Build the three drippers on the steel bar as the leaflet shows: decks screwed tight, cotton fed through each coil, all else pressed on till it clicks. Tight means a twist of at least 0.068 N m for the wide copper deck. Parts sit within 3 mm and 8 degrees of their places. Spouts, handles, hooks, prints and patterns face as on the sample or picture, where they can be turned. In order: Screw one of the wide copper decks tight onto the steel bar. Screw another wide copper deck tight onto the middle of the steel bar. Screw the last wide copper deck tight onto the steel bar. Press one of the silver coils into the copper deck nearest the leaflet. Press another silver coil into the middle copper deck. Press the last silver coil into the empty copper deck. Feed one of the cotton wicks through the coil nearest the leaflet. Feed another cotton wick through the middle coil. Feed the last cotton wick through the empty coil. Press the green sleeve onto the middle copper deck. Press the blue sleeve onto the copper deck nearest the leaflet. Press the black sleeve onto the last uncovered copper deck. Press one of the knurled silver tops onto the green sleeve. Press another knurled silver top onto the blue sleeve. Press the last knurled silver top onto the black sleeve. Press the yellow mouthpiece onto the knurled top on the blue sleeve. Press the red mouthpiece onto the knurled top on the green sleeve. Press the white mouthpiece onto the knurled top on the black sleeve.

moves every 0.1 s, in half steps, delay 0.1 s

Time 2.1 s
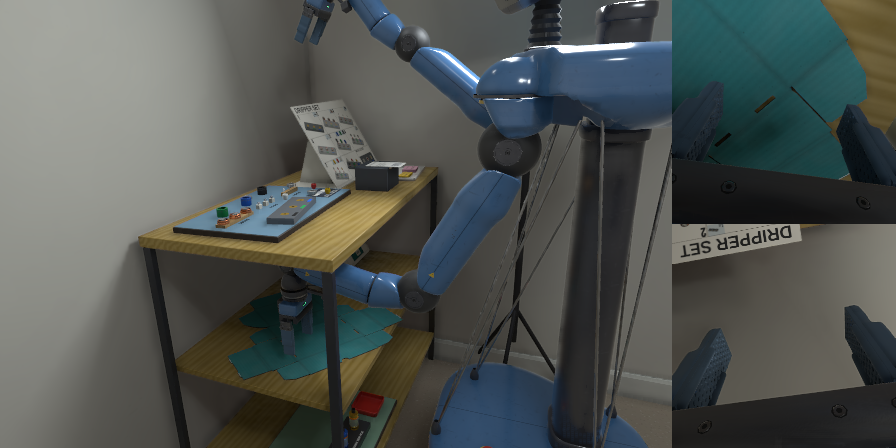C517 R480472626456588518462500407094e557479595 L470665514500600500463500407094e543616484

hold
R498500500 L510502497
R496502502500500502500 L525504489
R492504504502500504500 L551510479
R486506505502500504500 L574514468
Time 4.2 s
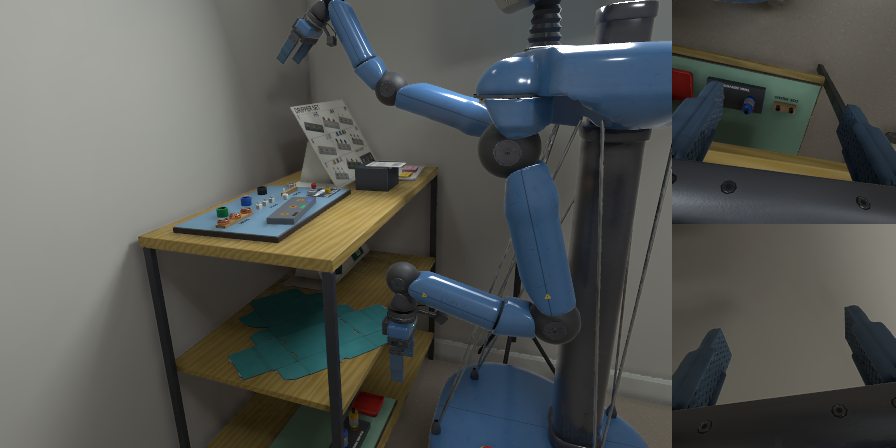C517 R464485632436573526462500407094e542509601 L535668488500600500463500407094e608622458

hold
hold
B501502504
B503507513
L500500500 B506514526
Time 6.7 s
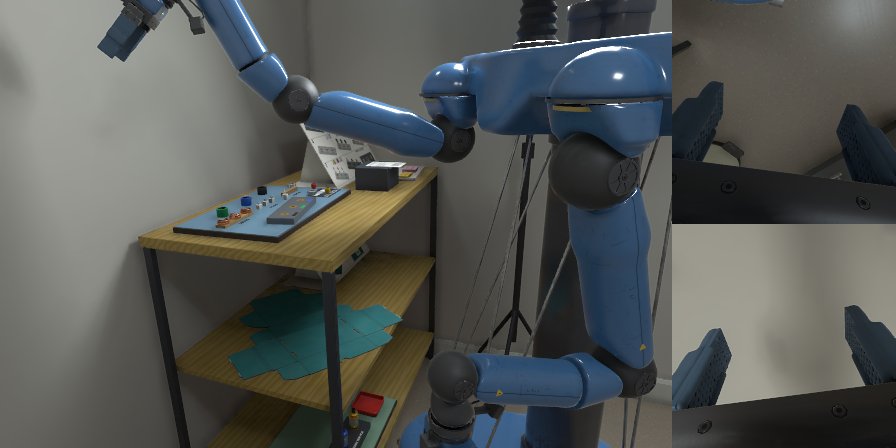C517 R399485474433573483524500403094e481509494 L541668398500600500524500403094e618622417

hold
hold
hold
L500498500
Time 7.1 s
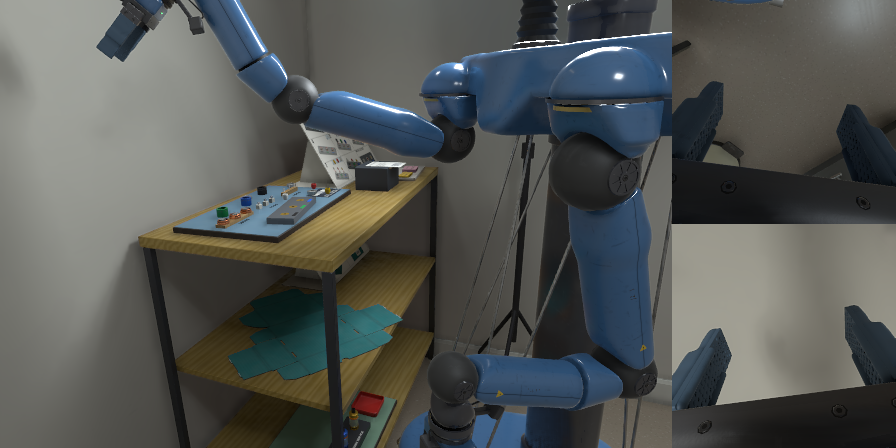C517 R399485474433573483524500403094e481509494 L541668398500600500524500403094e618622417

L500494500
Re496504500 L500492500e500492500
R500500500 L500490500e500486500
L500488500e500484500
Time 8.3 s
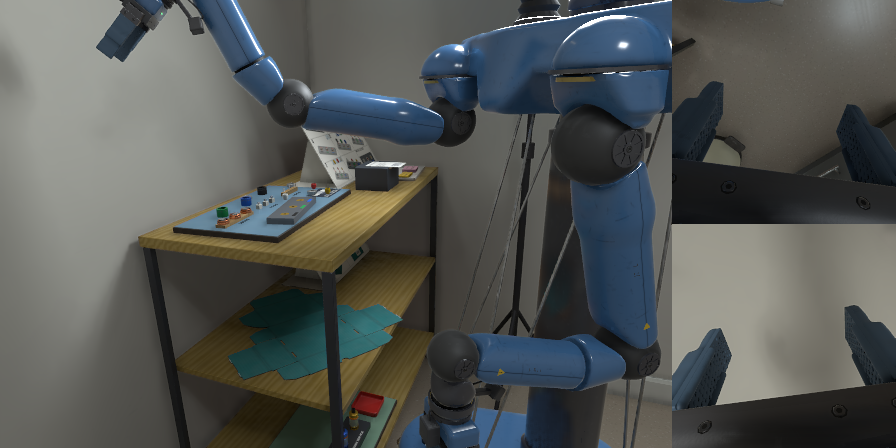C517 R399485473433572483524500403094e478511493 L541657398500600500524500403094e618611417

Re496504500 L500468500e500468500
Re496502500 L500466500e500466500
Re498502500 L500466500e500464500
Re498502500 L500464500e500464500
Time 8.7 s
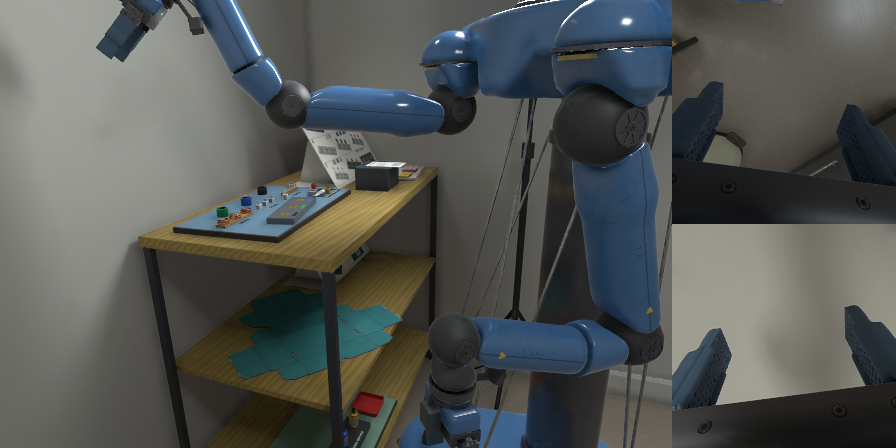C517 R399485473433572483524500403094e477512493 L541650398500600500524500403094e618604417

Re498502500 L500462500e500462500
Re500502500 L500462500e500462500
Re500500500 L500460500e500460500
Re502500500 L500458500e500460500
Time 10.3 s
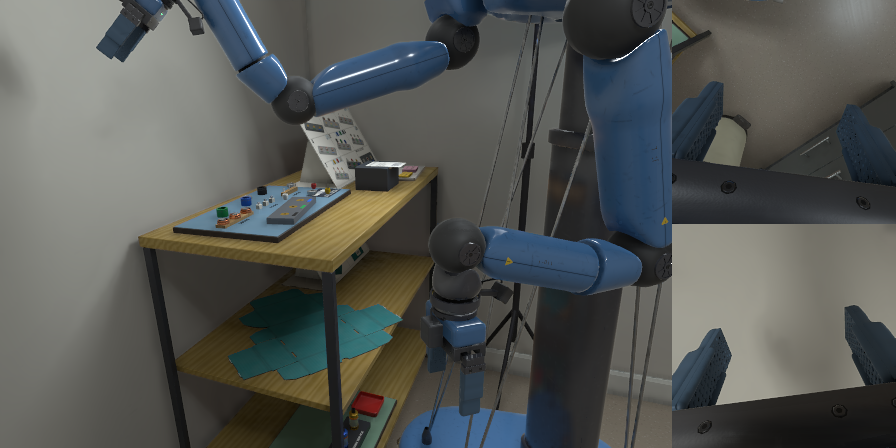C517 R399485473433573483524500403094e481509494 L541613398500600500524500403094e617569417

Re510492503 L500460500e500460500
Re512492503 L500460500e500460500
Re512492503 L500460500e500460500
Re512492503 L500458500e500460500
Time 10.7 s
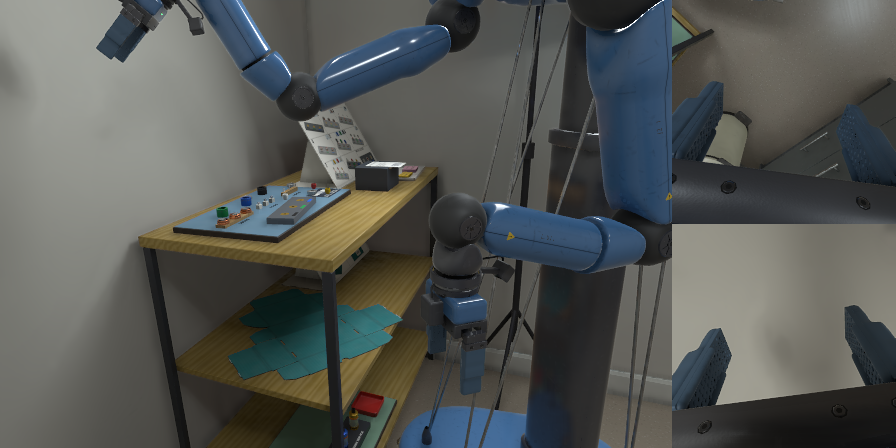C517 R399485473433572483524500403094e484507495 L541604398500600500524500403094e617560417

Re514490503 L500460500e500460500
Re514490503 L500460500e502458500
Re514488503 L502460500e502458500
Re514488503 L502460502e502460500
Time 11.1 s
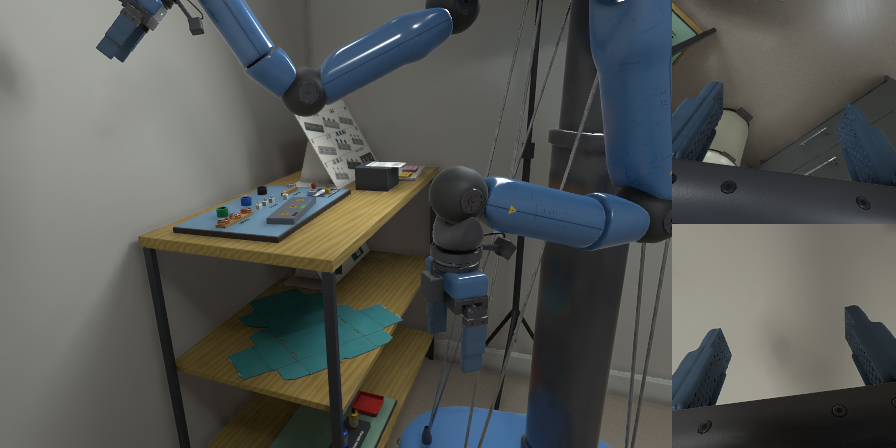C517 R399485473433573483524500403094e486506495 L541596398500600500524500403094e617553417

Re514488503 L500460500e500460500
Re516486503 L500460500e500460500
Re516486505 L500462500e500458500
Re516486505 L500464500e502458500
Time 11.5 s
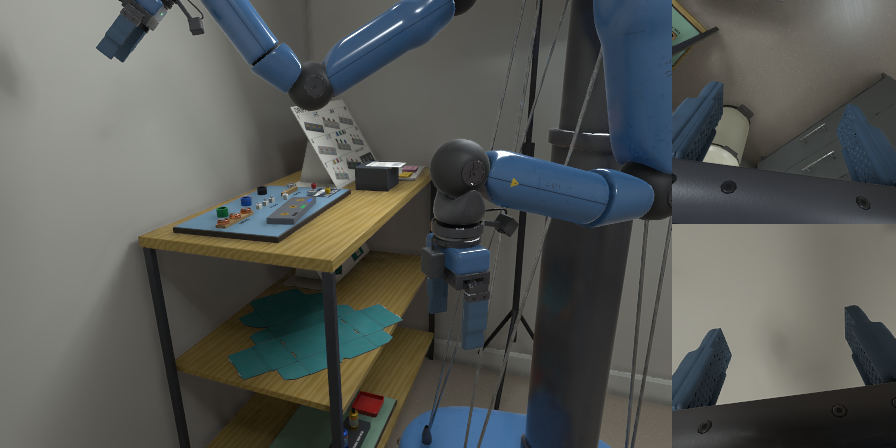C517 R399485473433573483524500403094e490502496 L541586398500600500524500403094e617542417

Re516484505 L500466500e502458500
Re516486503 L500468500e502460500
Re514486503 L502468500e502466500
Re512488503 L502470500e500472500
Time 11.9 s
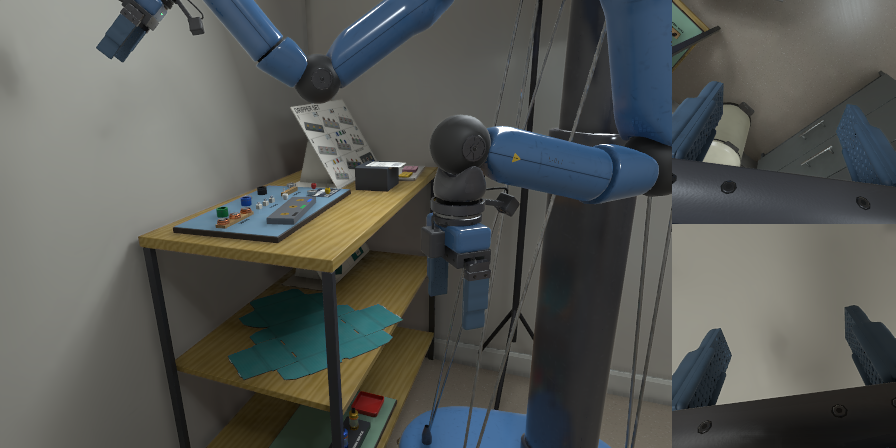C517 R399485473433573483524500403094e493499497 L541579398500600500524500403094e618533417

R502498500e510488503 L500472500e500474500
Re510488503 L500474500e500476500
R500498500e508490502 L500478500e500478500
Re508490502 L500480500e500480500
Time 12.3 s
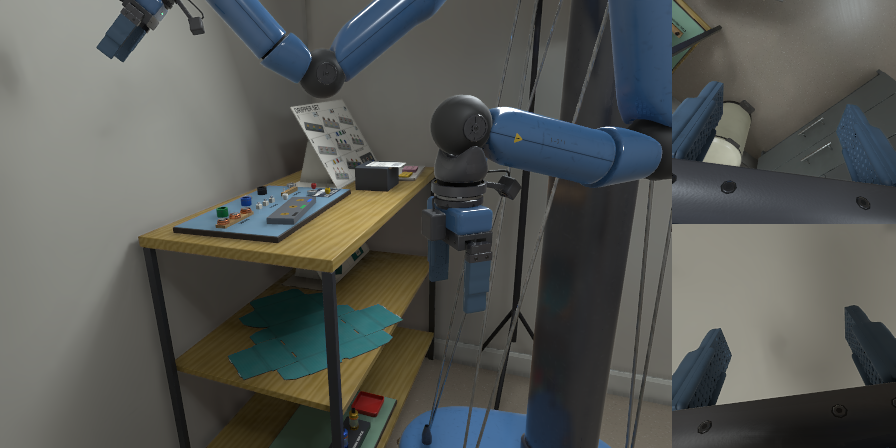C517 R399485473433573483524500403094e496497497 L541574398500600500524500403094e618528417

Re506490502 L500480500e500482500
Re506492502 L500482500e500484500
R500498500 L500486500e500488500
L500488500e500490500
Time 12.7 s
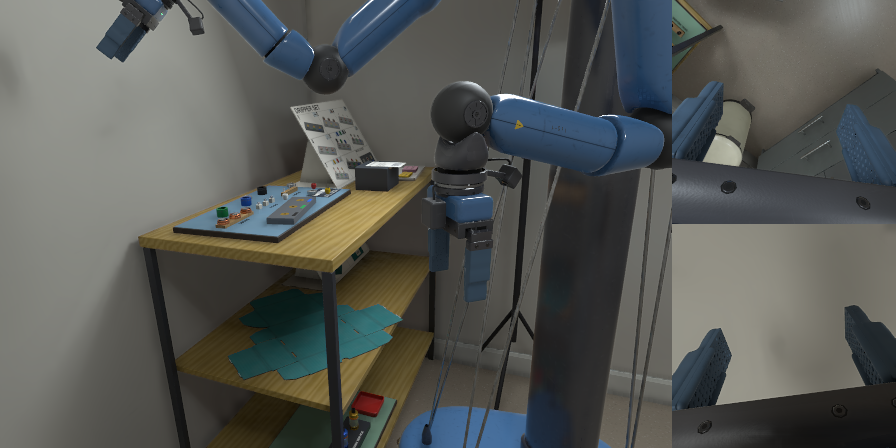C517 R399485473433573483524500403094e497495498 L541570398500600500524500403094e618524417

L500490500e500492500
L500492500e500494500
Le500496500
hold
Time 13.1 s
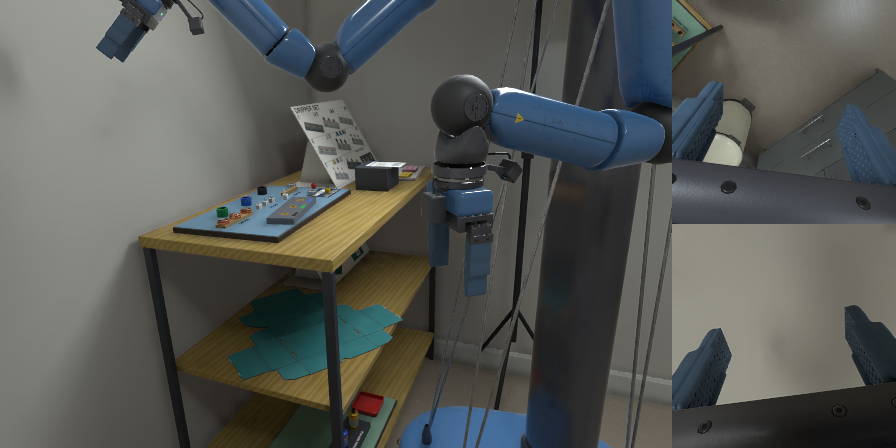C517 R399485473433573483524500403094e498494498 L541569398500600500524500403094e618523417

hold
R502500502
R510508507500504496500
R521520515502510492500
R539536526503518488500
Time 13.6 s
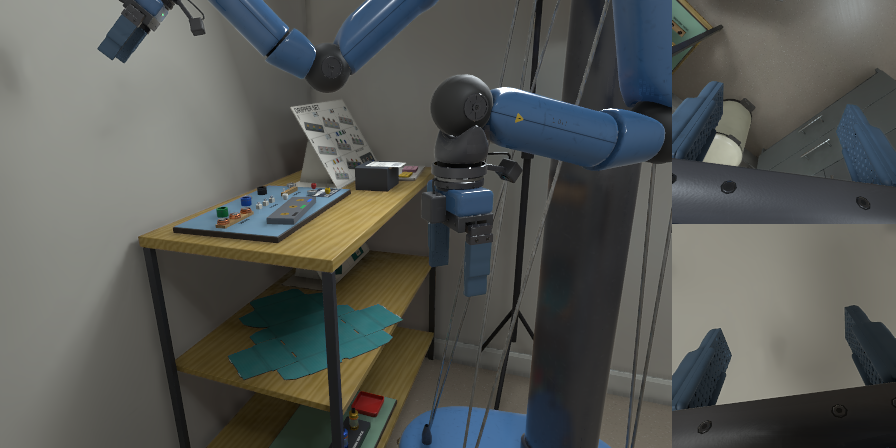C517 R401487475434574485522500402094e499495498 L541569398500600500524500403094e618523417

R552552537503526482500
R558562543503530478500
R562564545501530478500
R562564545499530478500
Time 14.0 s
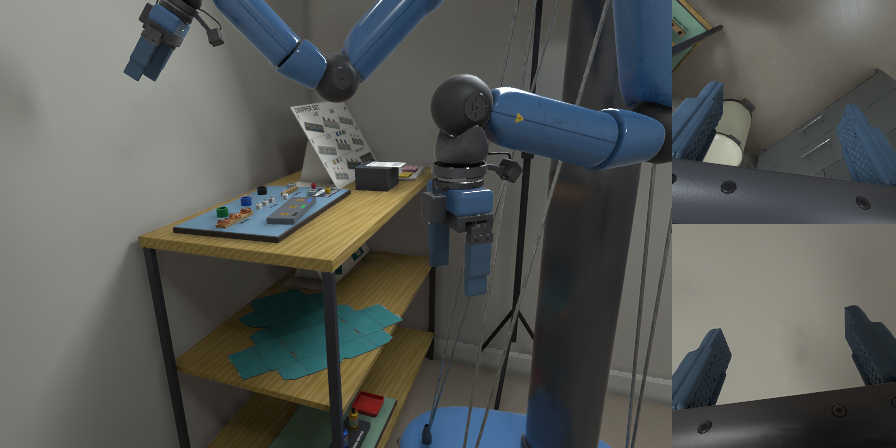C517 R410497481442581497505500400094e503500499 L541569398500600500524500403094e618523417

R560564545499532476500
R560564543497532476500
R562564543495530478500
R562564543493530484500
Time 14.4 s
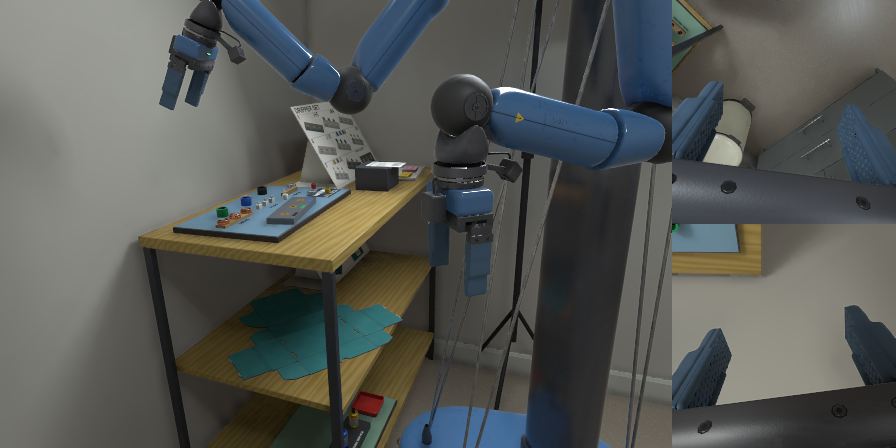C517 R425513493459591509479500402094e512509503 L541569398500600500524500403094e618523417

R562564545491530487500
R562564545489530489500
R562562543488530491500
R562564543489528489500
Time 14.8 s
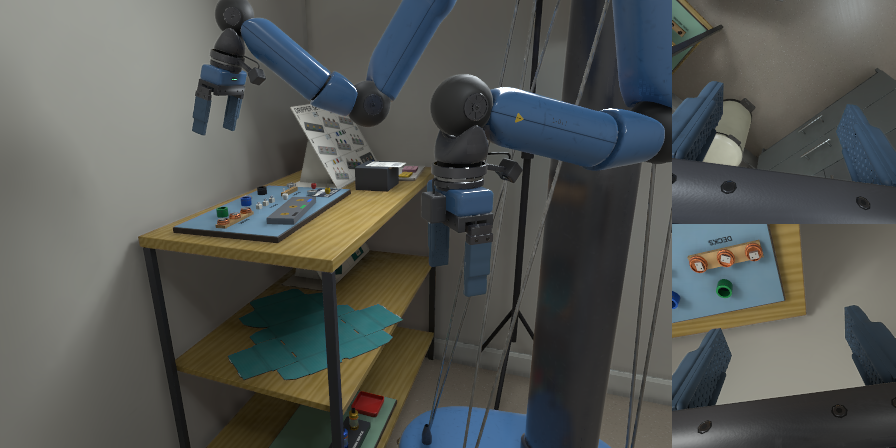C517 R439527503470595510457496410094e524516508 L541569398500600500524500403094e618523417

R560564543487528489500
R556560541487528487500
R554556539487526487500
R546548532489520489500
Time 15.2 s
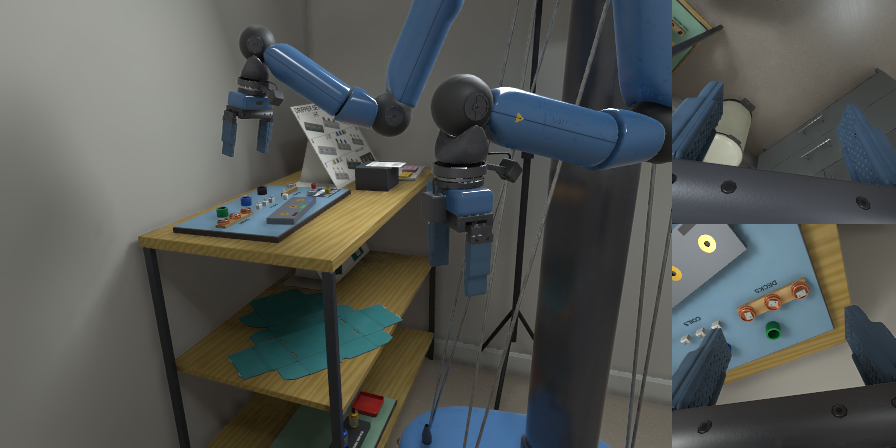C517 R452541512481598505438492422094e535522514 L541569398500600500524500403094e618523417

R535536524491516489500
R521522515494510492500
R513512511496506496500
R506506504
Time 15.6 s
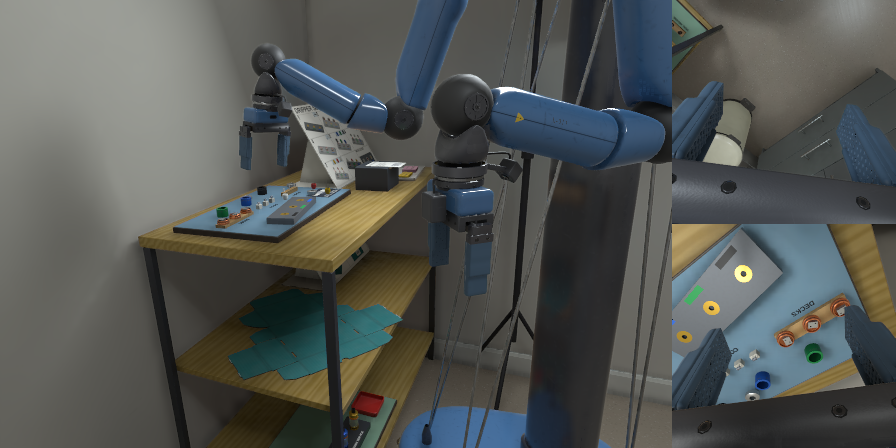C517 R458548517487599501430492430094e539523515 L541569398500600500524500403094e618523417

R502502502
hold
R502500500
hold
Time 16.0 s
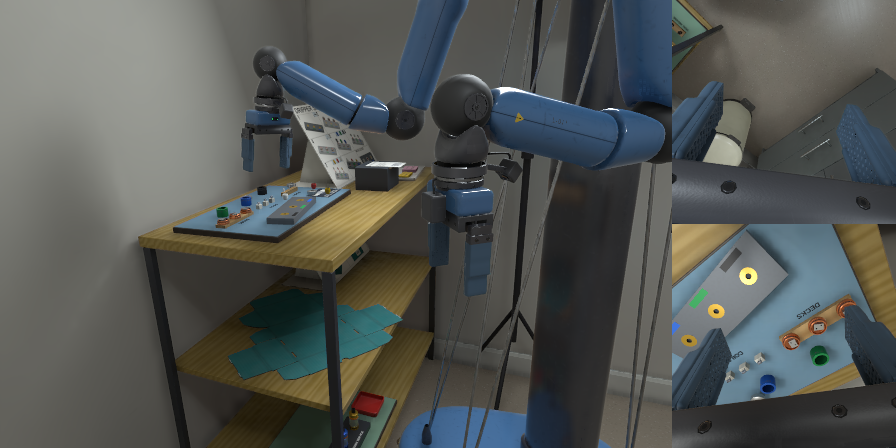C517 R459549518488599500429491430094e539523516 L541569398500600500524500403094e618523417

hold
R486506497500496496460
R468514494501490490460
R442524489501480484460
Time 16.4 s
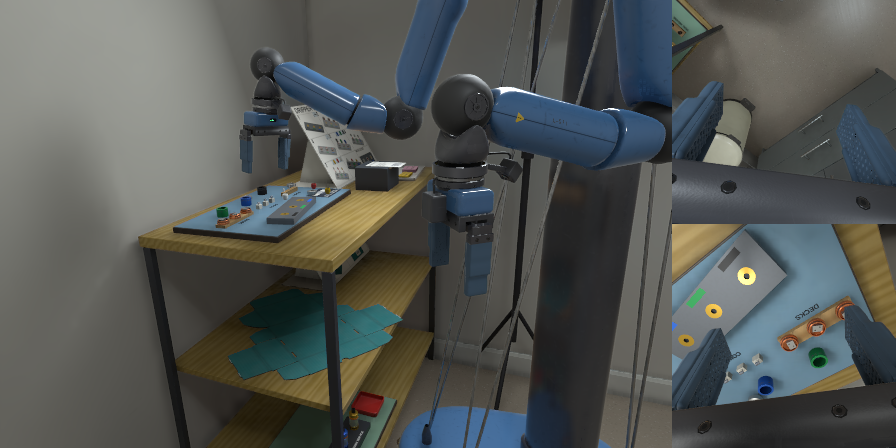C517 R456550517491600500431494428094e535522515 L541569398500600500524500403094e618523417

R425532486501468482500
R419534486501462488460
R423532486500464496467
R437528489500470500500
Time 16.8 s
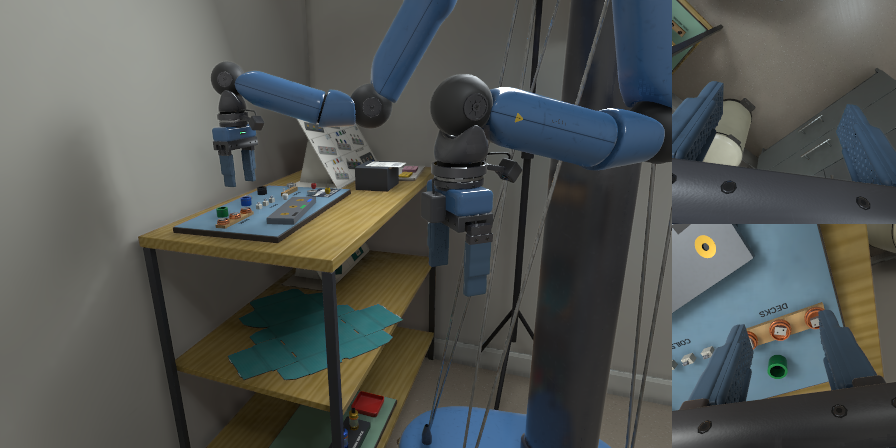C517 R439558514501600500452501412044e517513514 L541569398500600500524500403094e618523417

R452522492500478502500
R472516495500488502500
R486510497500494502500
R492506498
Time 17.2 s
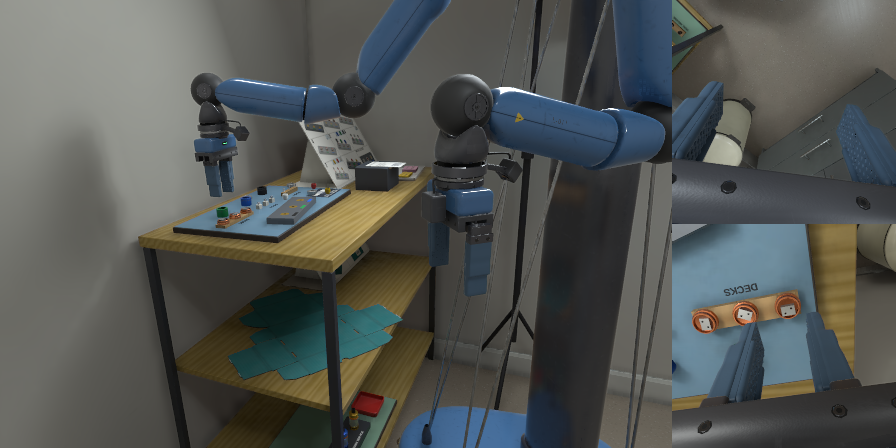C517 R432562512501600500461501408037e511509514 L541569398500600500524500403094e618523417

hold
hold
R500500500
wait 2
R498514502
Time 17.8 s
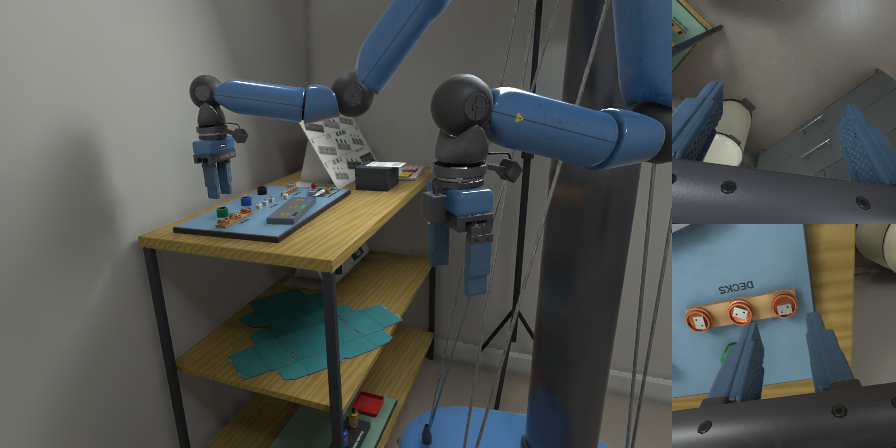C517 R431562512500600500462500408037e511509514 L541569398500600500524500403094e618523417

R498530502
R498540502
R498544500
R500532500
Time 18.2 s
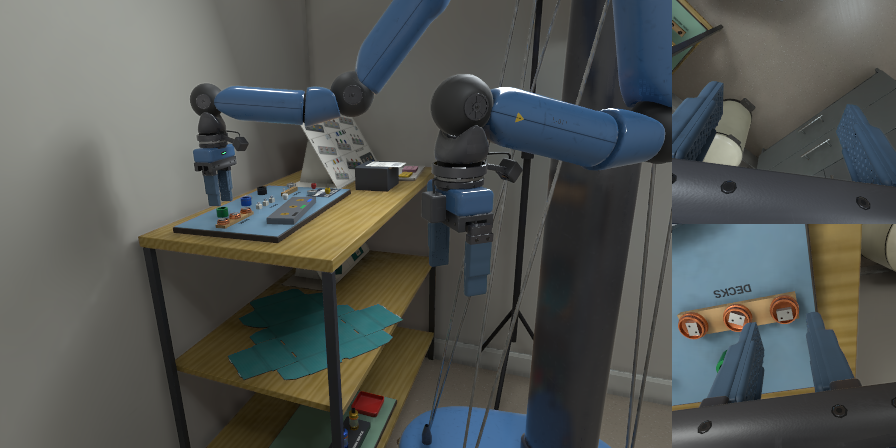C517 R431569513501600500462500408037e510508514 L541569398500600500524500403094e618523417

R500518500
R500508500
R500504500
hold
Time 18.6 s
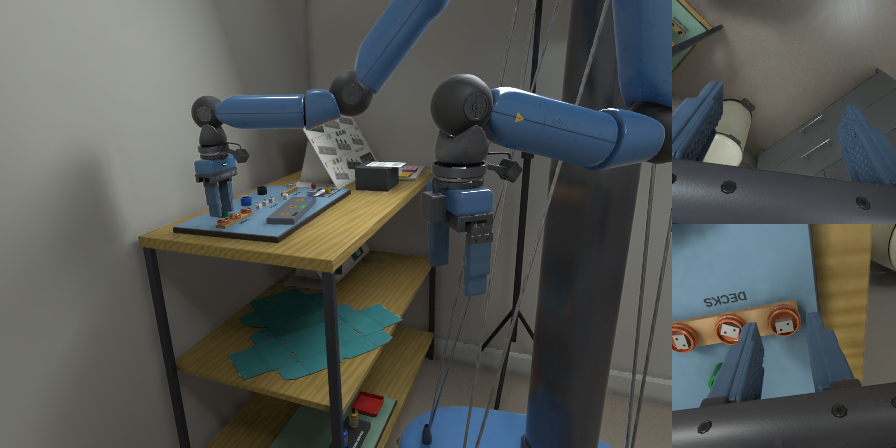C517 R431573512500600500462500408037e510508514 L541569398500600500524500403094e618523417

hold
hold
R502500500500484500500
R502500500500466500500
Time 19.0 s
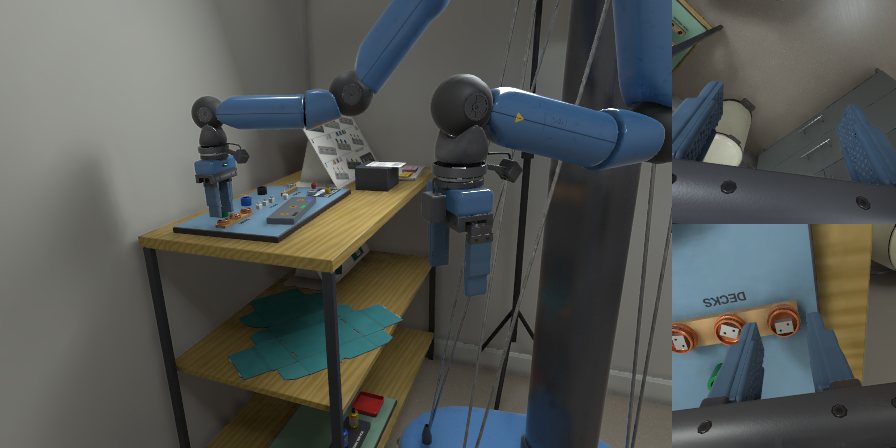C517 R431574512500600500466500406037e510508514 L541569398500600500524500403094e618523417

R500498500500444500500
R500498500500426500500
R500500500500416500500
R500500500500412500500
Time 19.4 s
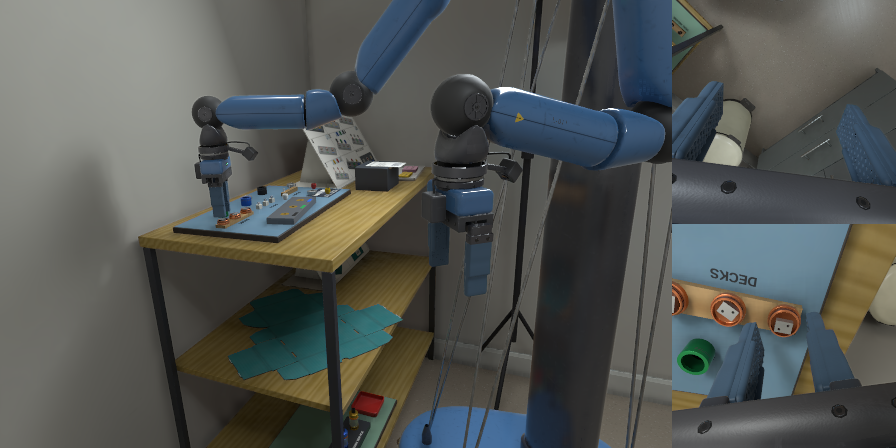C517 R431574512500600500518500402037e510508514 L541569398500600500524500403094e618523417

R500498500500410500500
R500498500500412500500
R502500500500414500500
R500500500500418500500
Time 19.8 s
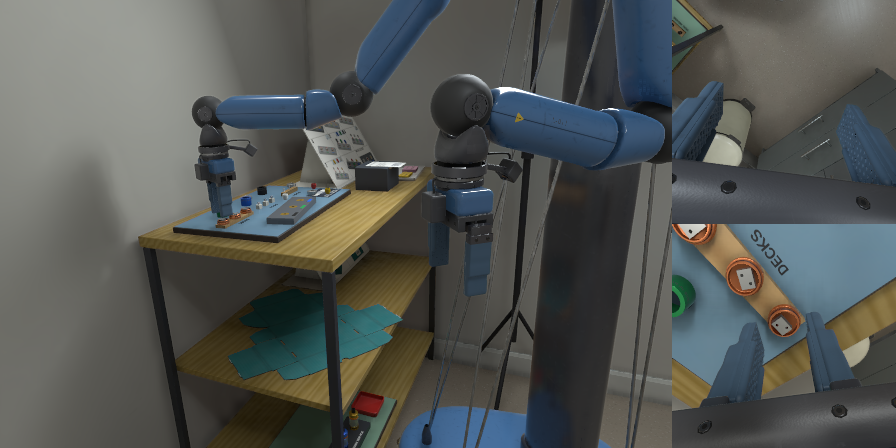C517 R431574512500600500575500434037e510508514 L541569398500600500524500403094e618523417

R500500500500432500500
R500498500500446500500
R500500500500464500500
R500500500500480500500
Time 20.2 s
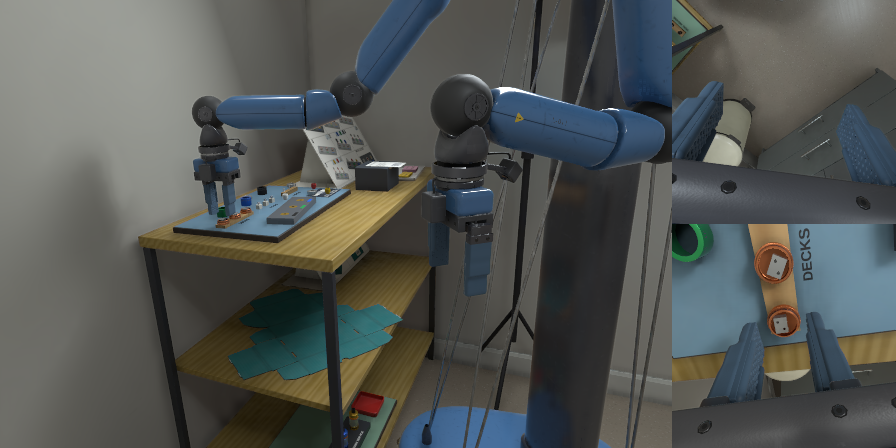C517 R431574513500600500596500471037e510508514 L541569398500600500524500403094e618523417

R500500500500490500500
R500498500500496500500
hold
hold
hold
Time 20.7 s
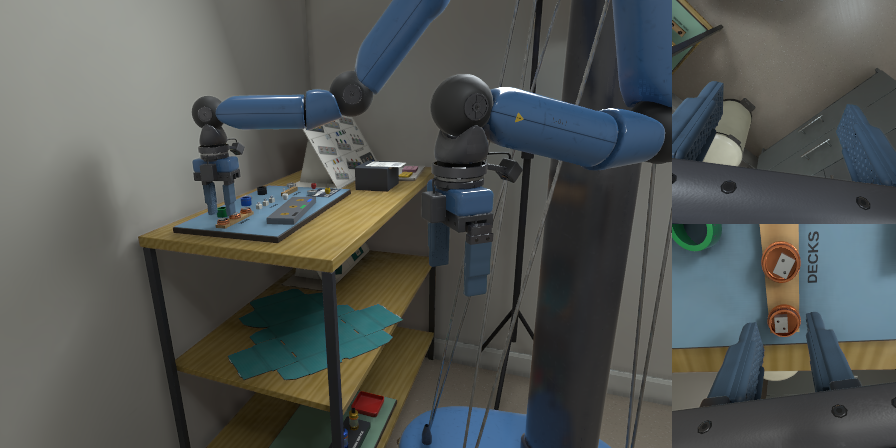C517 R431573513500600500597500475037e510508514 L541569398500600500524500403094e618523417

R502514500
R502526500
R500524500
R498518500
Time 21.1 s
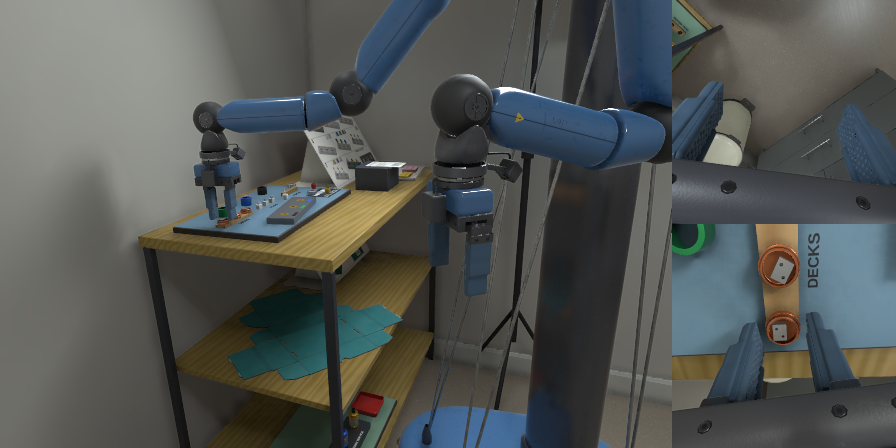C517 R431578513500600500597500475037e510508514 L541569398500600500524500403094e618523417

R500512500
hold
hold
R502500500500498500463
hold
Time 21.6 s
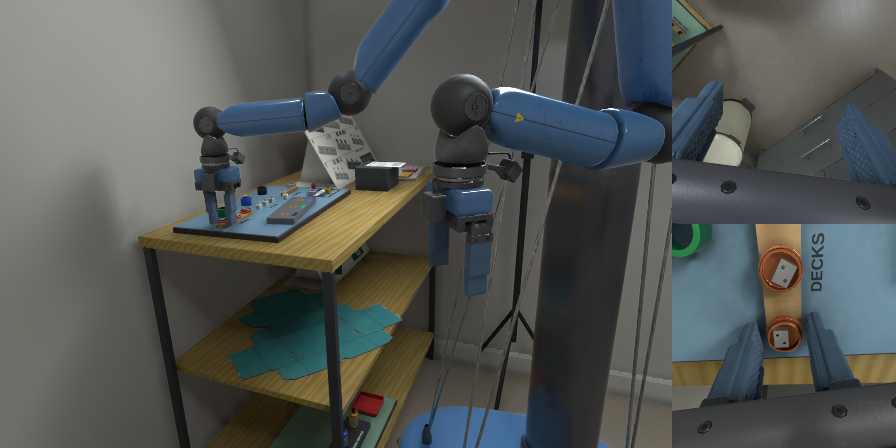C517 R431579513500600500597500476037e510508514 L541569398500600500524500403094e618523417

hold
hold
hold
hold
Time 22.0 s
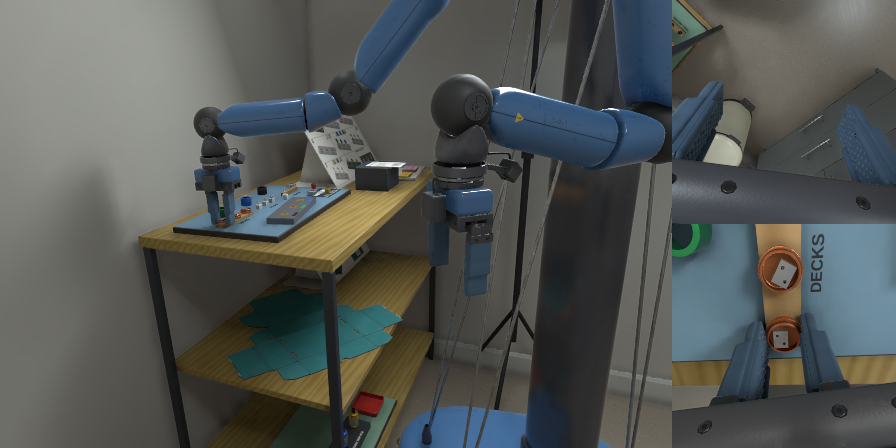C517 R431579513500600500597500476028e510508514 L541569398500600500524500403094e618523417

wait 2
R500492500
R500482500
R500472500
R504466500500506500500
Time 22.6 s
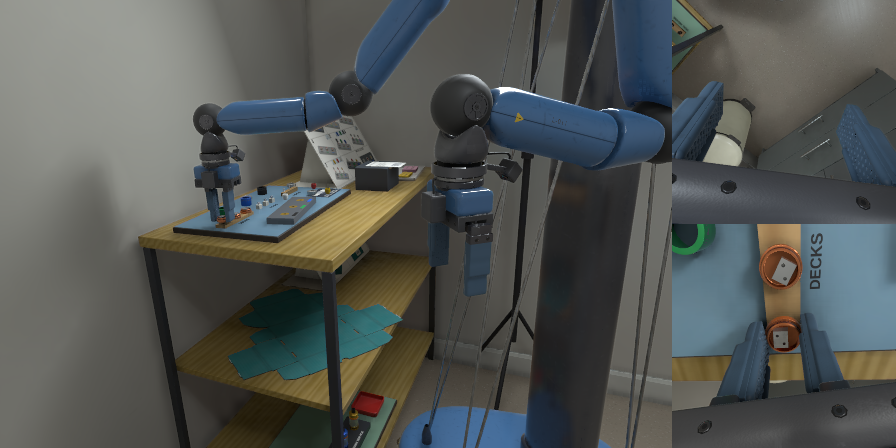C517 R431576513500600500597500476028e510508514 L541569398500600500524500403094e618523417

R524468505500526500500
R548478510500550500500
R561490513500568500500
R561496513500576500500
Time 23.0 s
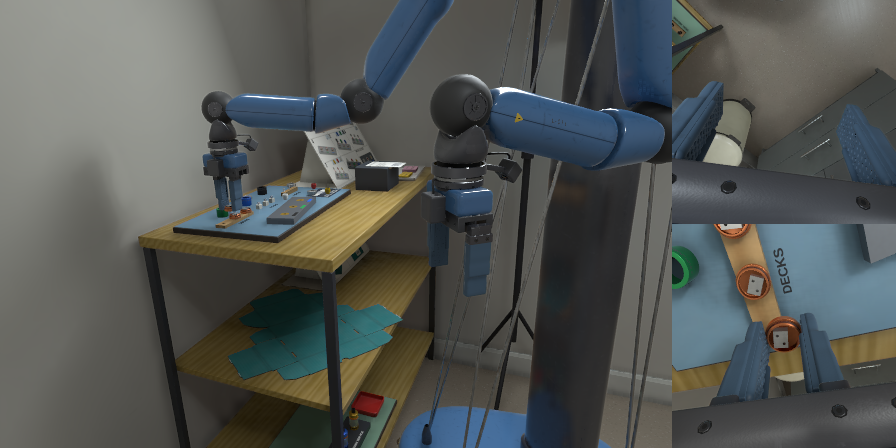C517 R439571514499600500583501445028e520514515 L541569398500600500524500403094e618523417

R559502513498580500500
R560504511498582498500
R560502511500582498500
R558502511500580500500
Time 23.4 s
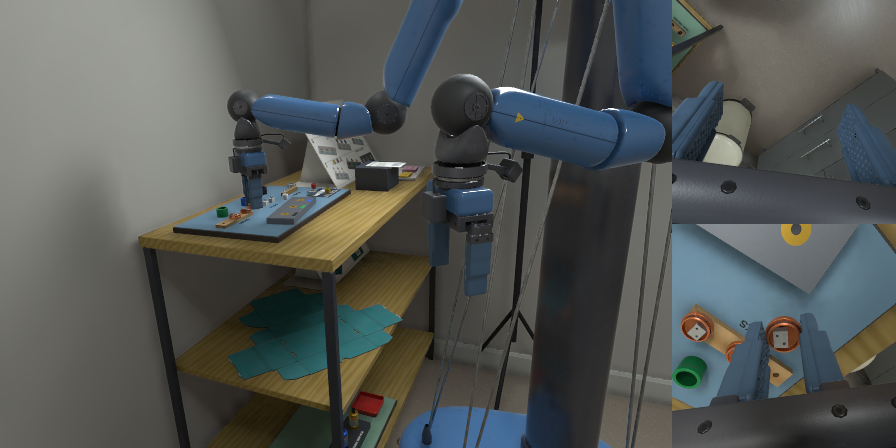C517 R452571517500600500536500407028e532521516 L541569398500600500524500403094e618523417

R558502511500574500500
R555504513500566498500
R548506510500552498500
R538510508500538500500
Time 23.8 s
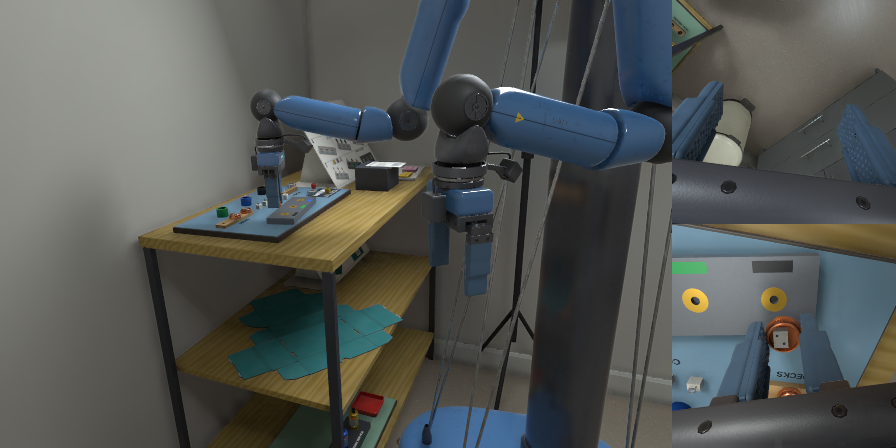C517 R464572520500600500487500401028e543524516 L541569398500600500524500403094e618523417

R520510503500520500500
R506508500
R500504500
R500502500500500500500
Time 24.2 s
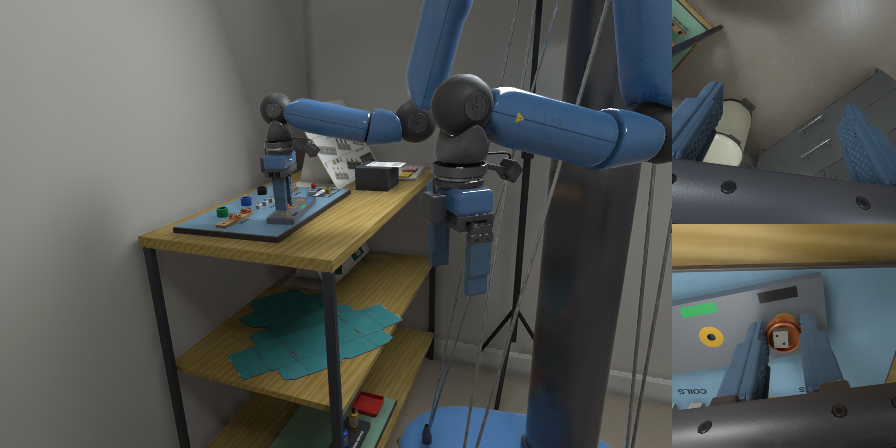C517 R467574520500600500478500402028e546525516 L541569398500600500524500403094e618523417

hold
hold
R500504500500502500500
R500510500
R500508500
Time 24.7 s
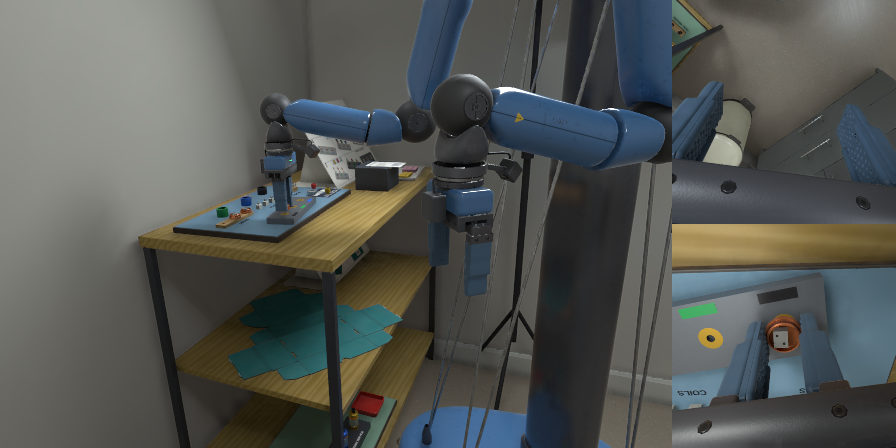C517 R467575520500600500477500403028e546525516 L541569398500600500524500403094e618523417

R500506500
R500506500
R500506500
R500504500
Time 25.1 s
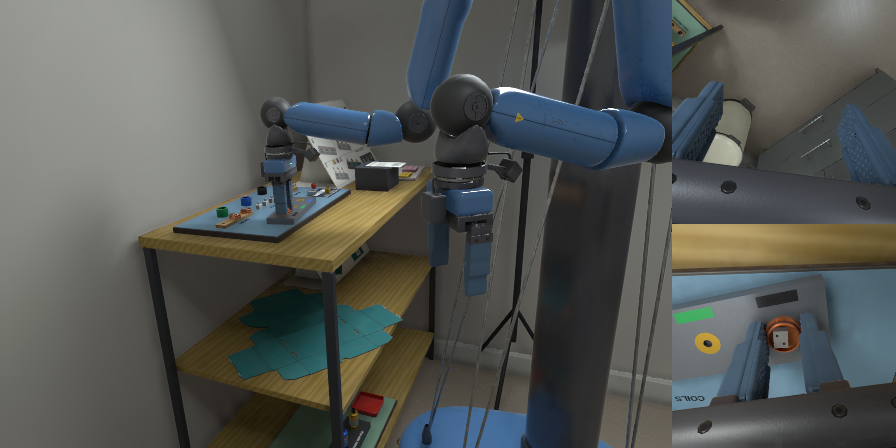C517 R467576520500600500477500403028e546525516 L541569398500600500524500403094e618523417

hold
hold
R500500500500490500500
R500500500500480500500
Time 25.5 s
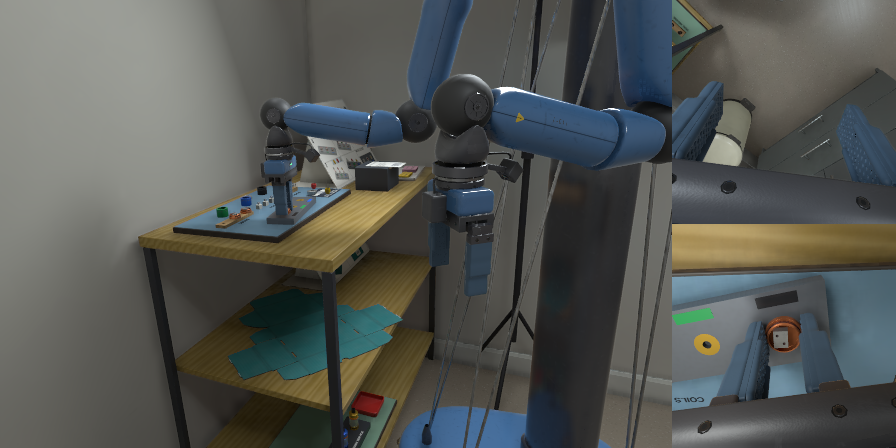C517 R467577520500600500478500403028e546525516 L541569398500600500524500403094e618523417

R500498500500484500500
R500496500
R500492500
R500488500
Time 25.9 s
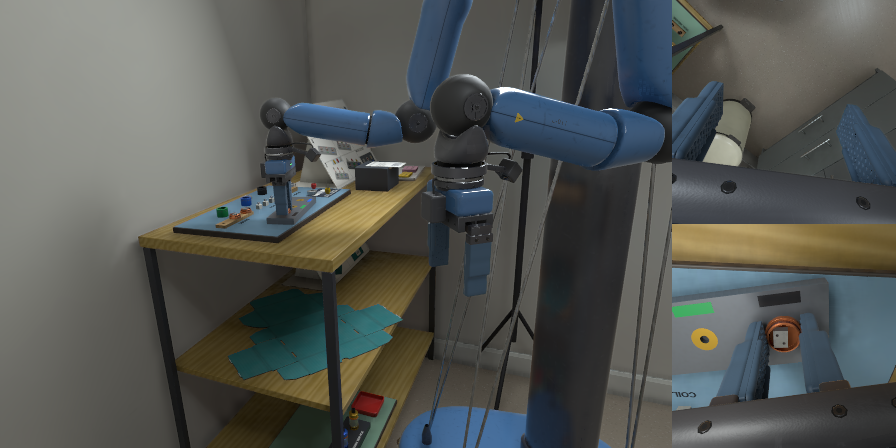C517 R467577520500600500484500401028e546525516 L541569398500600500524500403094e618523417

hold
hold
hold
hold
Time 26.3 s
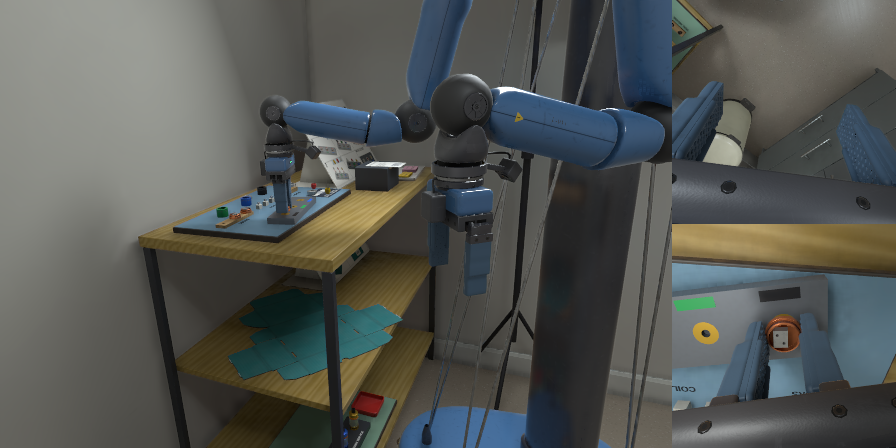C517 R467575520500600500487500401028e546525516 L541569398500600500524500403094e618523417

R500492500
R500484500500506500500
R502488500500530500500
R502496500500554500500
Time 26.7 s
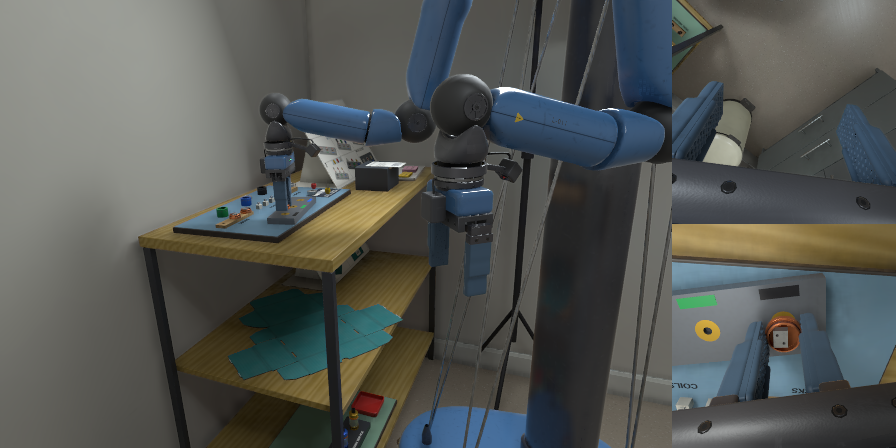C517 R467573520500600500482500402028e546525516 L541569398500600500524500403094e618523417

R500500500500566500500
R500500500500568500500
R500498500500558500500
R500500500500542500500
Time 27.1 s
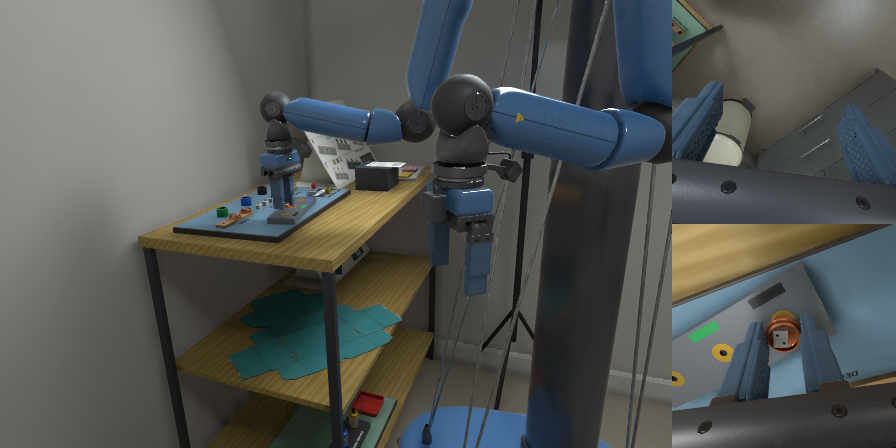C517 R467573520500600500438500422028e546525516 L541569398500600500524500403094e618523417

R500502500500522500500
R500504500500508500500
R500504500
hold
